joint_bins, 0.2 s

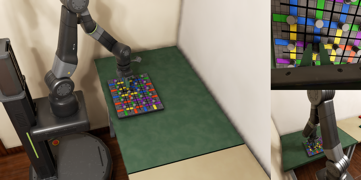R joints -19 27 116 -10 35 14, 416 29 44, 7 -8 -99, 21 -97 9, 14. Torso joints 389. Base. Camera 143 -1078 1079, 20 70 -69, 96 -28 0

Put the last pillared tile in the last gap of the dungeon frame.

128 130 129 127 126 129 21 128 128 128 128
